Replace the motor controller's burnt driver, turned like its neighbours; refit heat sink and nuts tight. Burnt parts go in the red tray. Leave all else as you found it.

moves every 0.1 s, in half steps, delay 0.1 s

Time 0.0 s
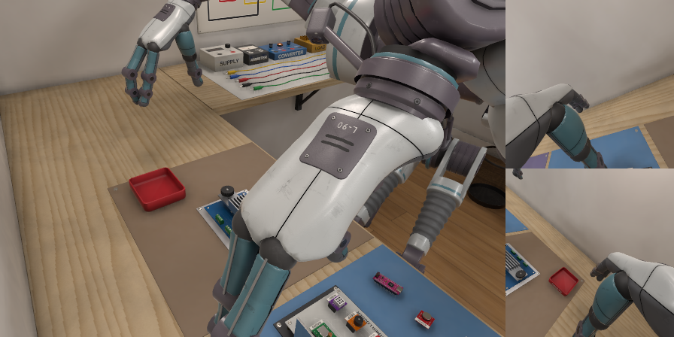C535 R460570427499600500431500428119t521486652i530630654m506630655e490508561 L510562298499600500570500572119t522514652i530370654m506370654e630561298

hold
Ri499500500m500498500
Ri497500500m500476498
Ri494500500m501446482
Ri493500499m502434454
Rm502453449
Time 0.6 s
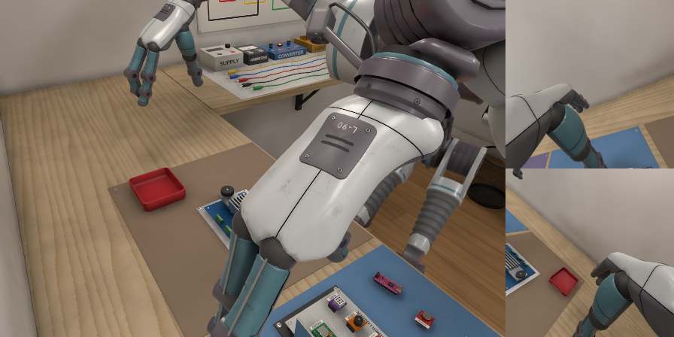C535 R460570427499600500431500428109t521486652i527630653m506601650e490508561 L510562298499600500570500572119t522514652i530370654m506370654e630561298

Rm502480464
hold
Rm500498492
Rm500500494
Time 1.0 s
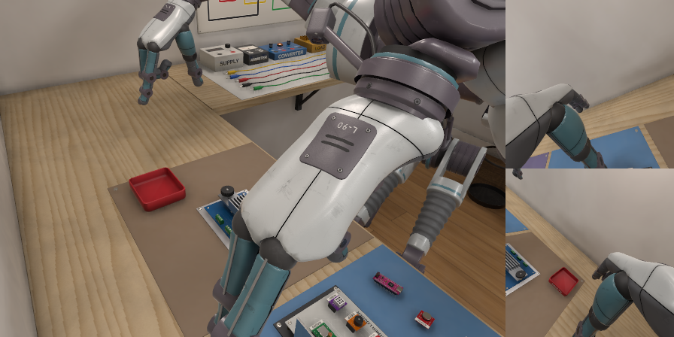C535 R460570427499600500431499428083t521486652i522626654m508554599e490508561 L510562298499600500570500572119t522514652i530370654m506370654e630561298

Li499500500m500502500
Li497500500m500524498
Li495500500m500554482
Li494500499m502566454
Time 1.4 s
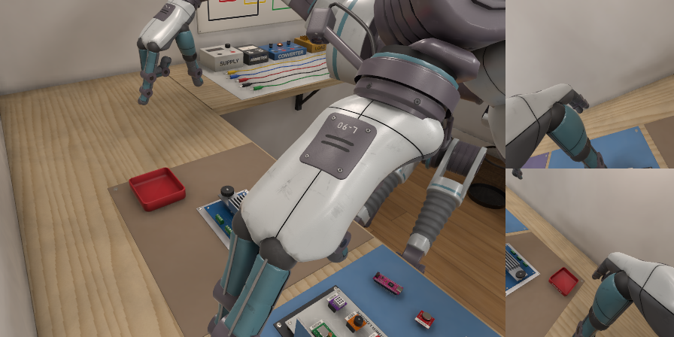C535 R460570427499600500431499428083t521486652i522625654m508554593e490508561 L510562298499600500570500572119t522514652i529370654m506377654e630561298

Li495500499m503547449
Lm502520464
hold
Lm500502492
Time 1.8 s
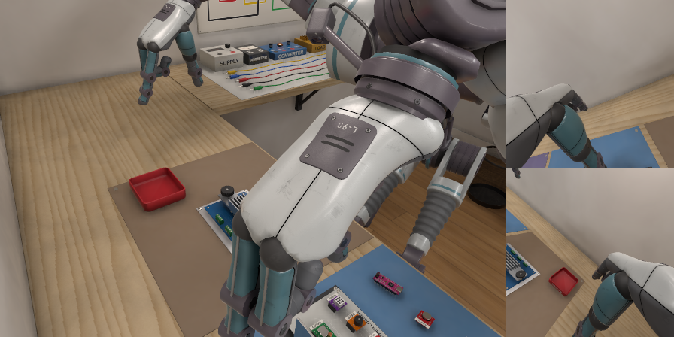C535 R460570427499600500431499428083t521486652i522625654m508554593e490508561 L510562298499600500570500572083t522514652i522375654m508445602e630561298

Lm500500494
hold
hold
hold
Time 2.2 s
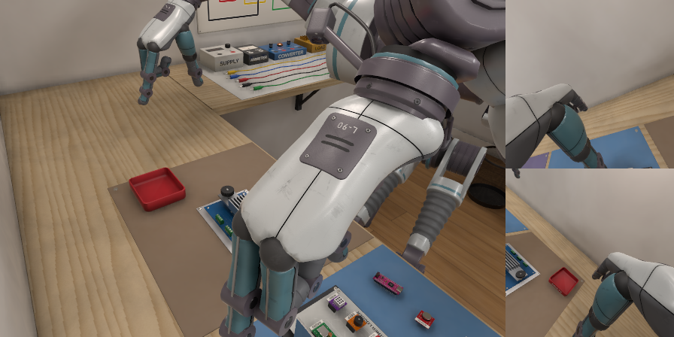C535 R460570427499600500431499428083t521486652i522625654m508554593e490508561 L510562298499600500570500572083t522514652i522376654m508446593e630561298

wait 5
R508504490498502498500t500501501i499498501 L501506514500502502500t500498500i499502500
R516506480t500505501i499494500 L502510526503504503500t500495501i499505500
R521508473498504498500t500508501i500491500 L501514534503504503500t500492501i500507500
R524510470497506497500t500510501i500491500 L503516540503504503500t500491501i500506499
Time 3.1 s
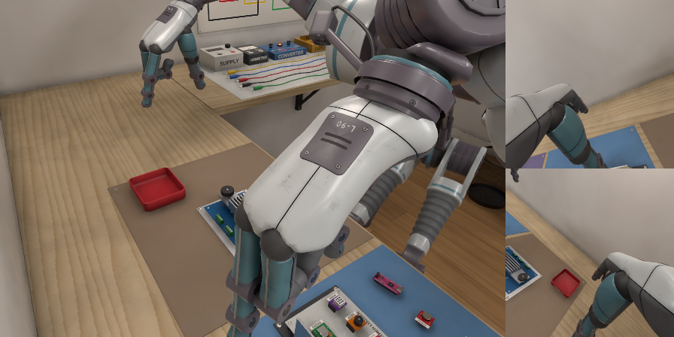C535 R463570424500600499430499429078t521489652i521620655m508554593e490506560 L510564301498600501571501571075t522510653i521383656m508446593e631562298

R527512465495506495500t500512501i500491500 L502520549505506505500t500490500
R530514461493506495500i500490500 L504522554505506505500t500490500i500505499
R533514456493506495500t500505499i500489500 L503524559505506505500t500489500i500507499
R533516456493506495500t500506499i500489500 L503524561505506505500t500489500i500509499
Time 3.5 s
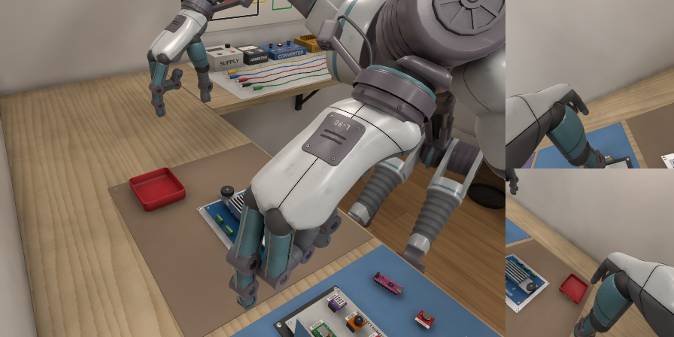C535 R469573416503600495426499432059t522502654i521608655m508554593e489499552 L511568312494600504573502568059t522497653i522390655m508446593e632566298

R535516455493506495500t500509499i500489500 L503524561505508505500t500489500i500510500e508518500
R535516455493508495500t500510500i501490500 L503524561505508505500t500489500i500510500e508516500
R535514455493508495500t500511500i501490500 L503524559507508505500t499489500i500511500
R535516455493506495500t500511500i501489500 L503526559507506505500t500490500i501511500
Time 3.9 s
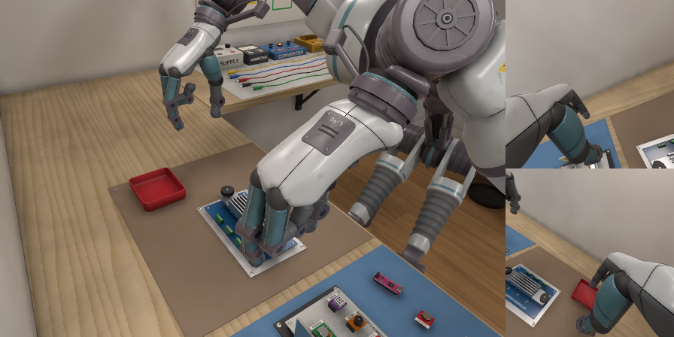C535 R476577406506599490423498436042t522512653i522594655m508554593e487491541 L512573326491599507577502564039t522483653i522403654m508446593e634570298

R533516456491506496500t500511500i500495500 L503524559506506507500t500491500i501511500
R534518458493506495500t500510500i500495500 L503524559506508507500t500491500i500504500
R532520460493506495500t500510500 L504526556507508505500t500492500i500504500
R532522460493506495500t500503499i500494499 L504526554507506505500t501491498i501511498m500500499
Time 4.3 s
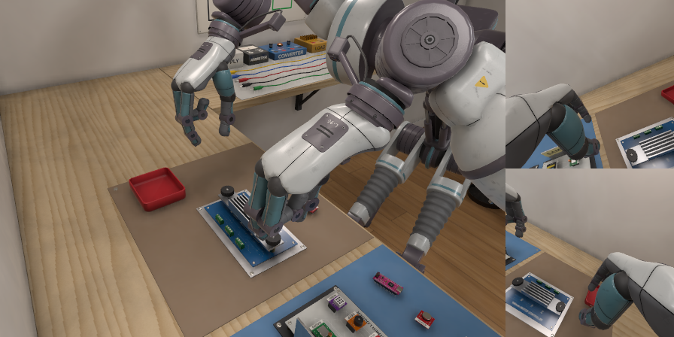C535 R484580397508599485420498440024t521525653i523586655m508554593e486486530 L512578338487598512580503560022t521472653i523413655m508446593e634575299

R527526465493506497500t501518496i503479495m500500497 L502532549505506503500t500501500i500501500m500500501
R522530471495504497500t500501500i500501500m500500501 L501534541505506503500t500500501i500499500m500500501e503520503
R519534475495504497500t500500501i500503501m500500501 L502538536505504503500t501488498i502510498m500500499e507522503
R518536478496504499500i498511502 L500538531503504503500t500500501i500499500m501500500e507524503
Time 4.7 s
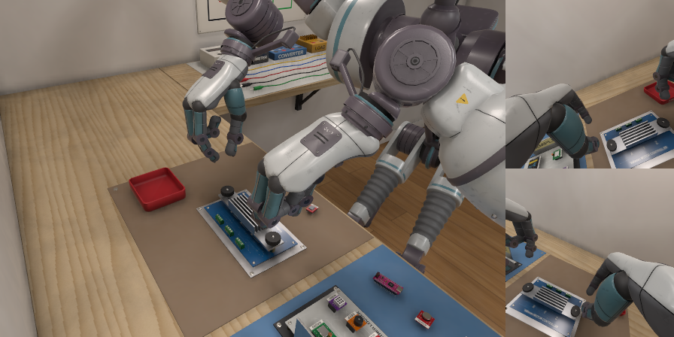C535 R489586389510598481418497443010t522535652i524577653m508554592e483484518 L513585348485598516582503557017t521469653i523417654m508446593e633581300

R515538484e469530470 L501542524t500502500i499497501m500500501
R510538490498502498500e459548482 L502542518502502502500m500500501
R503536493e466540487 L499538513
R501530496e480524484 L500536508t500501500
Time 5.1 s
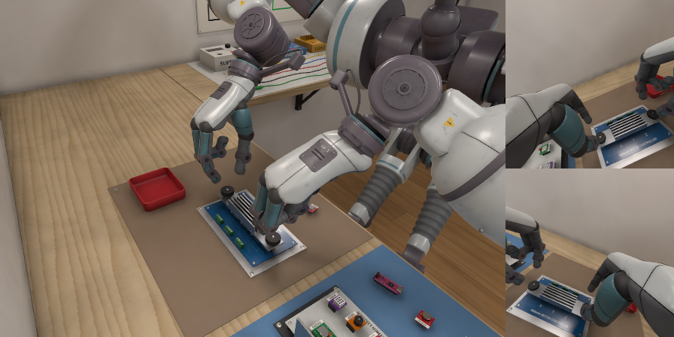C535 R492594386511597478417497445017t522532653i523584654m508554593e477490511 L513594353484597518583504555016t522468653i523416655m509446593e635586300

R503526497e487514486 L501530504
R504522499 L502524502
R500512500 L500514500
hold
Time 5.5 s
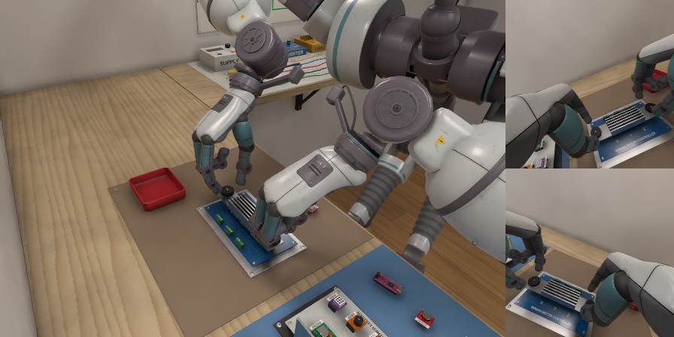C535 R493599385511597478417497445017t522532653i523584654m508554593e473493508 L513600354484597518583504555017t521468653i523416655m509446593e636590301

L500500500
R500500502
hold
R502508502 L503502497
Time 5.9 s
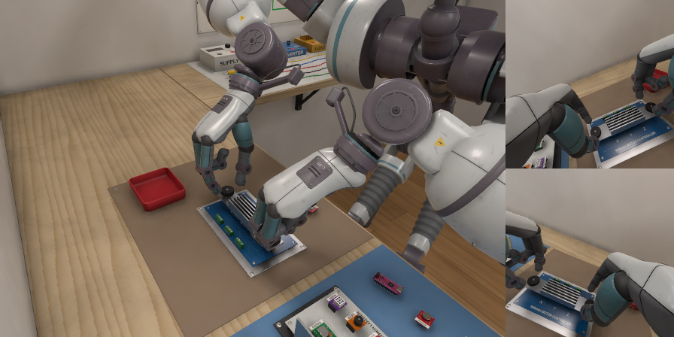C535 R492599385511597478417497445017t522532653i523584654m508554593e473494508 L513600354484597518583504555017t521468653i523416655m509446593e636590301

R502514502 L505506493502502500500
R502518498 L502512491
R498516492 L500514490
R488512482 L490512482
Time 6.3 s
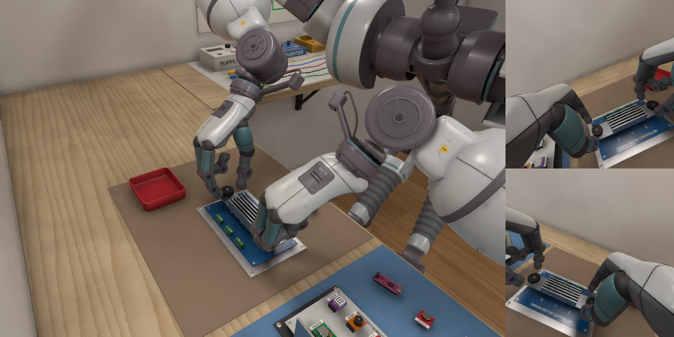C535 R493602385511597478417497445017t522532653i523584654m508554593e472495507 L514602353484597519584503555017t521468653i523416655m509446593e638591301

R479506478 L480506474
R479502490 L479502490
R484502510 L485500514
R481502525t498505499 L482500529
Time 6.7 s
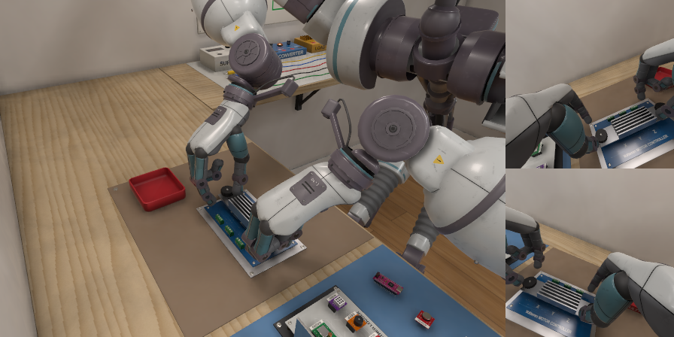C535 R490603382511597478417497445022t524527654i523584654m508554593e471496504 L510603350484597519584503555018t519469653i523416655m509446593e638592302

R476502530t495507499 L476502532
R469502527t492508499 L473504528t507497500
R471504525t490512498 L479504525t510492500
R508506535t491514498 L512506534t510488500e500500500
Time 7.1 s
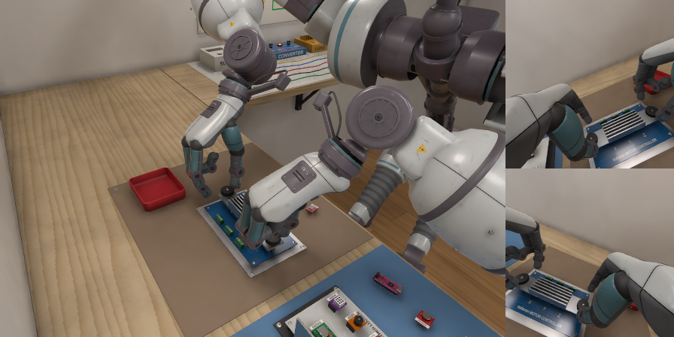C535 R486603388511597478417497445025t523524654i523584654m508554593e471498511 L508602356484597519584503554025t518477654i523416655m509446593e632592303

R550504540t496511498 L548506541t506489499e524498497
R554498523498500502500t502500500 L552500522t500498500
R535496492t504496501 L530496496500500502500t497502500
R519500473t504495501 L515500476500500500500t496503500
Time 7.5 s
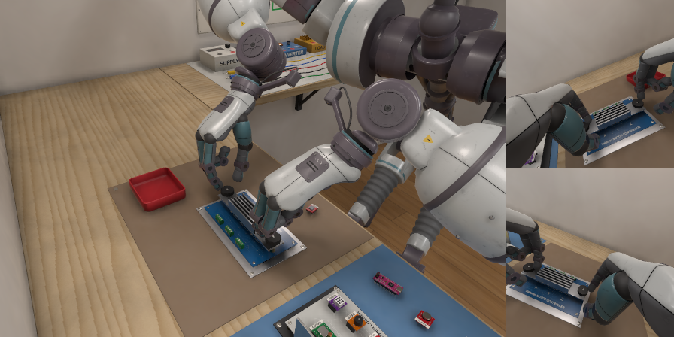C535 R493603394510597477416495445014t519536652i522586655m508554593e471500517 L514602362483597519584504554016t525466653i523414655m509446593e634592302

R519506467 L518506468
R525506472i501495500 L528510469
R522506477i501493500 L525510472i499503499
R485506468i501492500 L486510464
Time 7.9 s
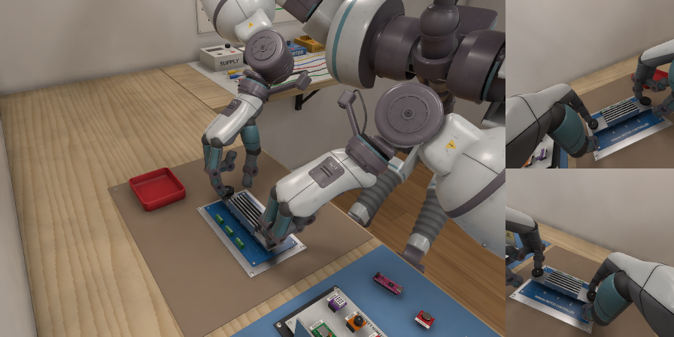C535 R497602388509597477416495445019t521532653i522589655m508554593e471496508 L518602356482597518584505554018t522468653i523413655m509446593e641592302

R448504460i501492499 L446506457i499504499e471496500
R451504480i500498500 L446504479i500501500
R475502507i500502500 L472500510i500499501
R485498526i499503500 L486496528
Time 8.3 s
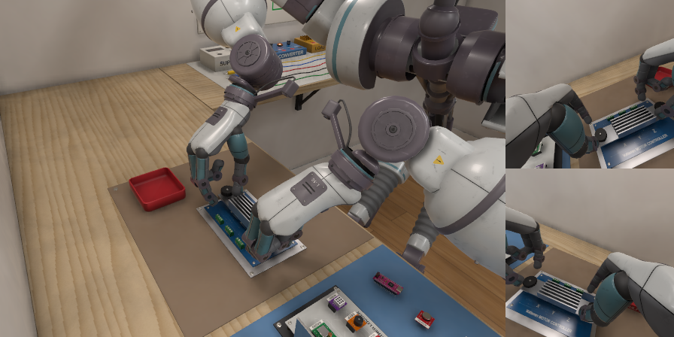C535 R490604383511597478417497445020t525528654i523582655m508554593e471496504 L510603350484597519584503555018t519469653i523417654m509446593e638592302

R480500531t494505499 L482498532
R467502526t492506499 L471502527t507497500
R466502522t492509498 L474502522t508494500
R505504532t494512498 L508504529t507490499
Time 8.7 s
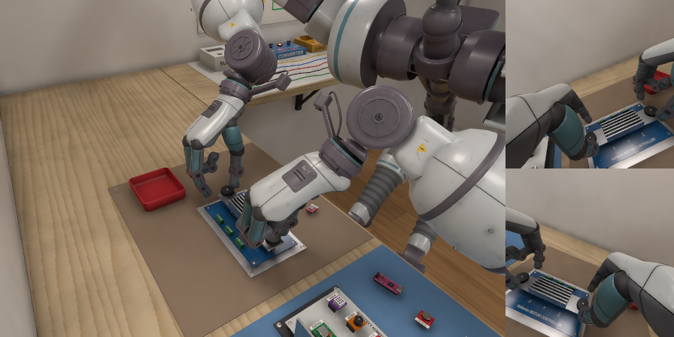C535 R486603388510597477417496445024t521525654i523584655m508554593e471499512 L507602356484597519584503554025t520476654i523415655m509446593e632592303

R549502538 L547502537t503491499e522498497
R555496519t502500500 L549498520t499498500
R533496491t503497501 L527496494t498501500
R517504474502500500500 L513502475t498502500
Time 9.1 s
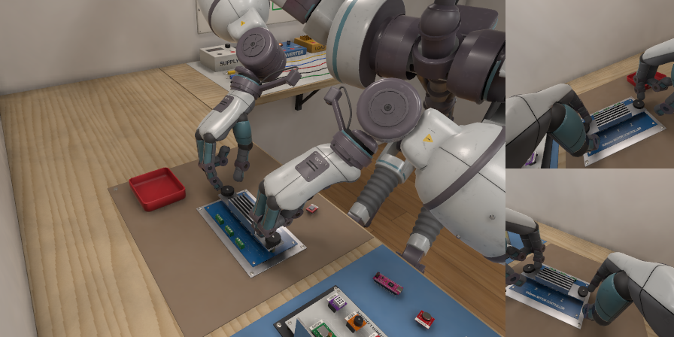C535 R493602393510597477417495445015t519535653i522586655m508554593e471500517 L514602361483597518584504555016t524466653i523414655m509446593e634592302

R516506470 L516506468t498502500i499502499
R525506474t501499500i501495500 L529506471i499503499
R524504478i501494499 L532506477i499505499
R489502470i501492499 L491504469i500507499
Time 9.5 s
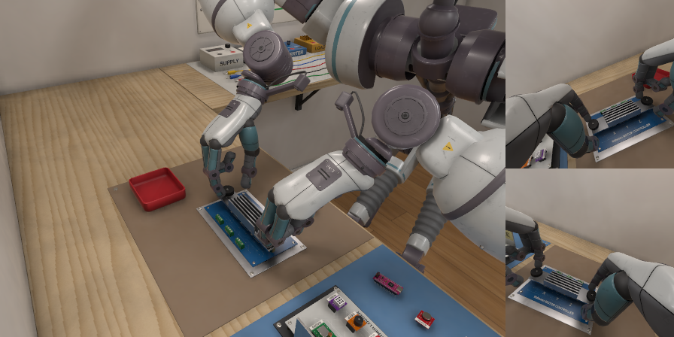C535 R496603388510597477416496445019t521532653i522590656m508554593e471496508 L518602355483597518584504555019t521468653i522411655m509446593e640592302

R451500462i501492499 L448502460i500506499e471496500
R451502480i500499500e500500500 L447502481i500501500
R475504509i500502500e500502520 L471502508i500499500
R487498525 L485496526
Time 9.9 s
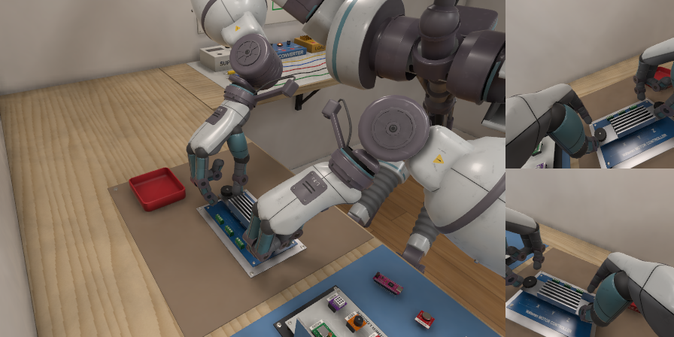C535 R490603383511597478417497445020t525528654i523582655m508554593e471496504 L510603350484597519584503554018t519470653i523417655m509446593e638591302

R480500531t494505499 L482498530t505498500i500499500
R467502526t493506499 L471502529t507497500
R466504522t492508498 L474504522t508494500
R505504532t494511498 L508504529t507490499
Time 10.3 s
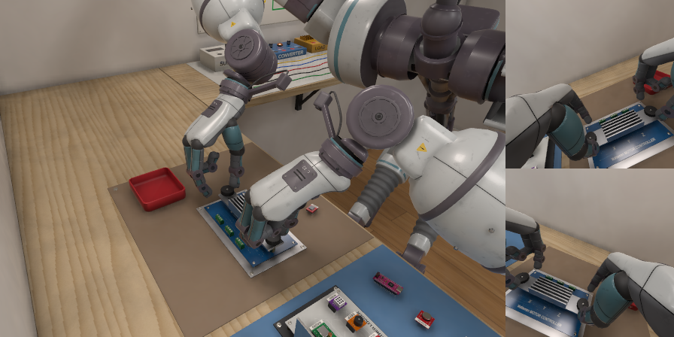C535 R486603388510597478417496445023t522525654i523584655m508554593e471498512 L507602356484597519584503554024t520475654i523416654m509446593e632592303

R549502538t498508498 L547502537t504491499
R554498521t502500500 L549498520t500498499
R531496491t503497501 L527496494t497501500e527492494
R516502472 L513500475t497502500
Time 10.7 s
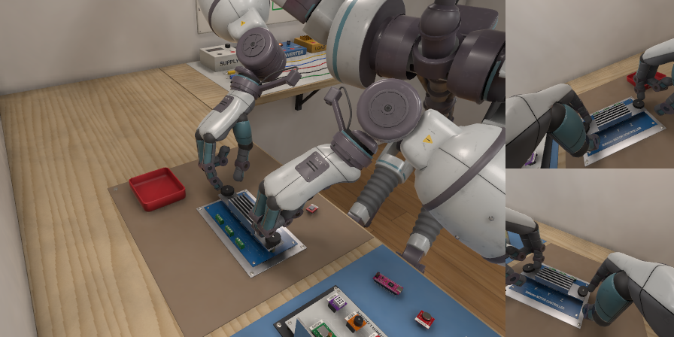C535 R493603393510597477416495445015t519534652i523586655m508554593e471499517 L514602361483597518584504555016t524466653i523414655m509446593e633593303

R518506468i500498500 L518504468
R527504474i501496500 L529506471i499502500
R524502480i501494500 L530508477
R488502472i501492499 L491508467
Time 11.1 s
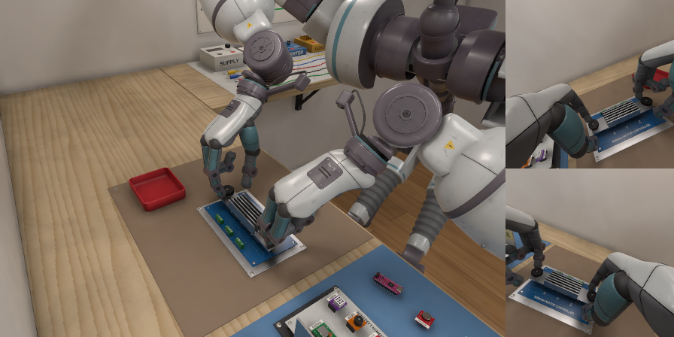C535 R496603388510597477416496445020t521532653i522590655m508554593e472496508 L518602356483597518584505554017t522468653i523415655m509446593e640591301

R451502462i500492499 L448506458i499502500
R450502478i500498500 L446502479
R475502507i500501500 L472502510i500499500e469496500
R485498526i500502500 L486498528e472496502
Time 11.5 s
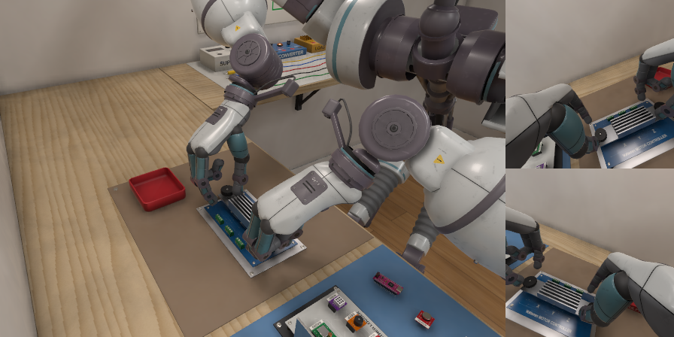C535 R490603382511597478417497445021t525527654i523582655m508554593e471496504 L510603350484597519584503554018t519470653i523416655m509446593e638592302

R480500531t495506499 L481498533
R467502526t494507499 L471502527t506498501
R468504521t494509498 L474506522t507495501
R504504530t495512498 L508506529t506491500
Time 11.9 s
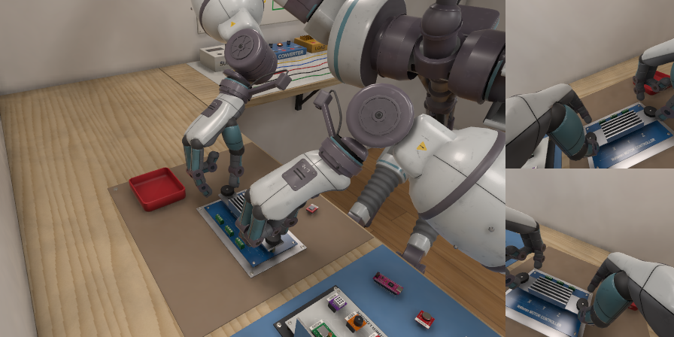C535 R486602388510597478417496445023t521526654i523583655m508554593e471498512 L507602356484597519584503554024t520475654i523415655m509446593e632592303

R549502538t498509498 L547504537t503492499
R554498521t501500500 L549498518t500498499
R531496491t502497501 L527496494t498501500
R516502472t503496501 L513500475i500501500e529490494
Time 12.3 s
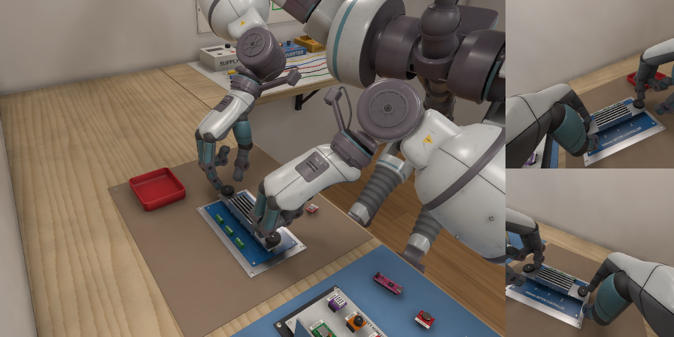C535 R493602393510597477416495445014t519535652i522585655m508554593e471500517 L514602361483597518584504555016t524466653i523413655m509446593e633593303

R518506470 L518504468t498502500
R527504474 L531504471i499504499
R531504483t500499500i501494499 L537504482i499506499
R521502493i501493499 L525502494i500508499
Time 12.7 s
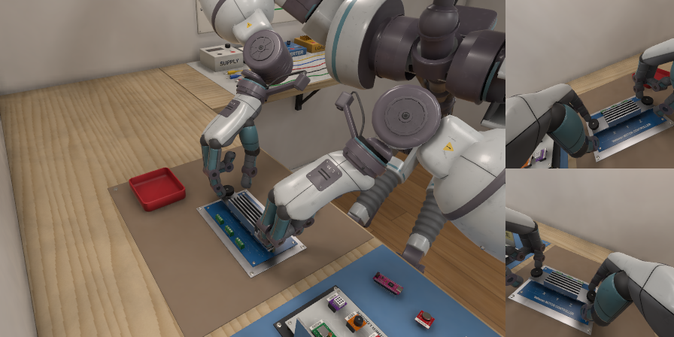C535 R496603388510597477416496445019t522532653i522589655m508554593e471496508 L518602355483597518584504555020t521468653i522411655m509446593e640592301

Ri501493499 Li500507499
R498502502i500496499 Li500501500
Li500499500
R495502497 L493502497i500498500
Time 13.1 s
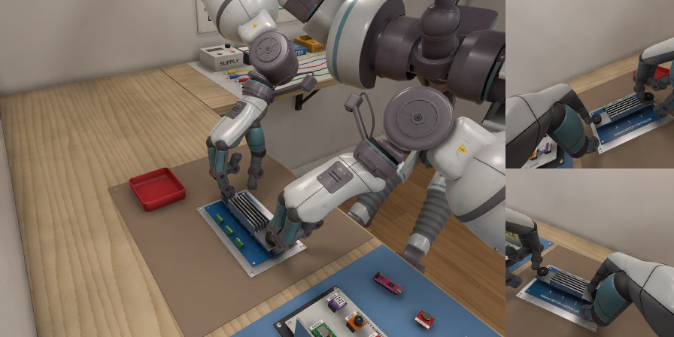C535 R498603387510597477417496445017t521532653i523583654m508554593e472496505 L520602355484597518584504555016t521468653i523418654m509446593e644592301

R467500481i499498500 L463502479i499497500
R439500466e499498488 L435502463
R449502480i499501501 L444502479
R477502507i500503500 L473500508
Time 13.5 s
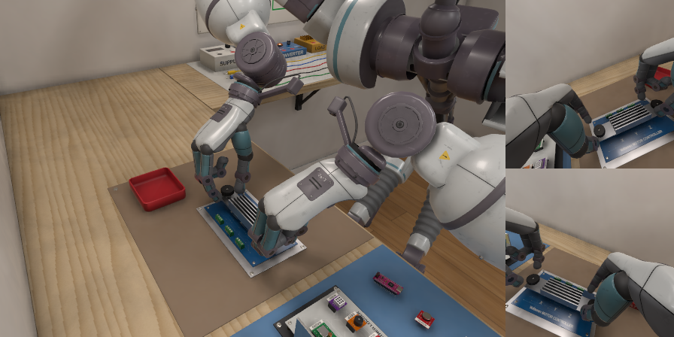C535 R490603383510597478417496445019t523529654i523581654m508554593e471495504 L511603350484597519584503555018t521469653i523415655m509446593e639592302

R485500526t498506499 L487498525t502497500
R478502529t495507499i500502500 L480500531t505496500
R466504524t494508499 L471502527t507495500e464498504
R467504519t493510498 L474504520t508492499
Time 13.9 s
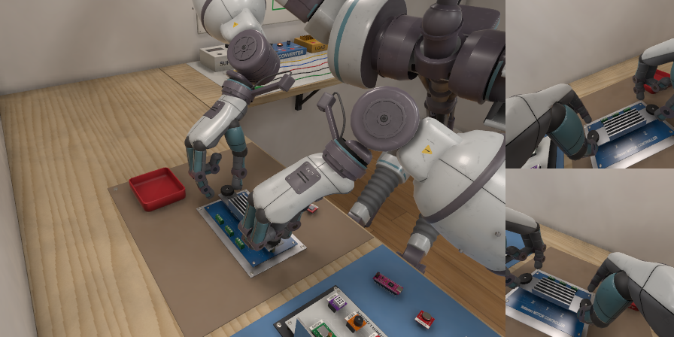C535 R488602387510597478417496445024t525525654i523584655m508554593e471497510 L509602355484597519584503554024t517475654i523415655m509446593e633592303

R504504530t495513498 L510504527t506489499
R552500540t499507499 L549502536t502491499
R556496521t502499500 L549496520t499498500
R531496491t503496501 L527496494t497503500
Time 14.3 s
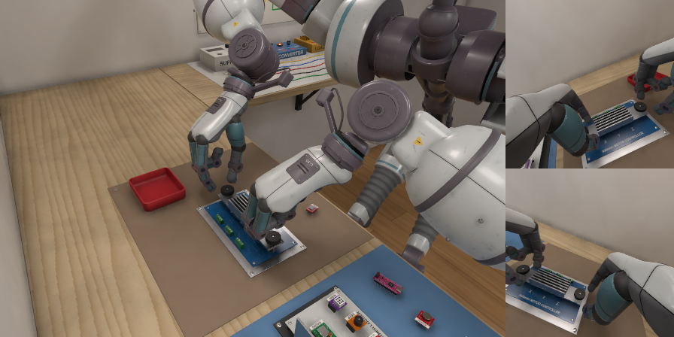C535 R491603394511597477417496445013t519536652i523585655m508554593e472500518 L512603361484597519584504555013t524464653i523415655m509446593e631593303

R514502472 L513502475
R516506468i500498500 L516506468i500501500e536490494
R525506474 L527506474i500502500
R524504478i501495500 L530506477
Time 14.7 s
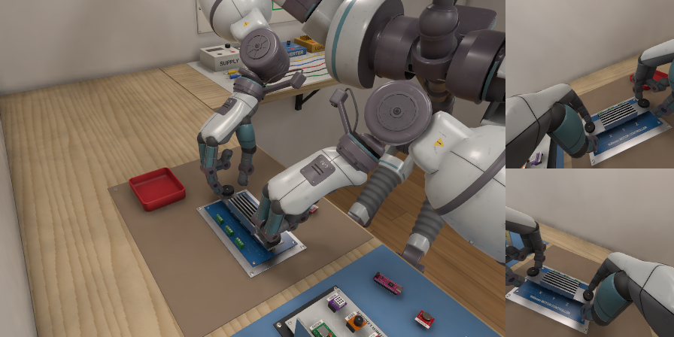C535 R494602389510597477416496445019t521532653i522589655m508554593e472497511 L515602357483597518584504554018t522468653i523413655m509446593e637592302

R490502472i501493499 L491508467i500504500
R451502462i501492499 L448508458
R451502480i500498500 L446504479i500501500
R473502508i500501500 L472500510i500499500
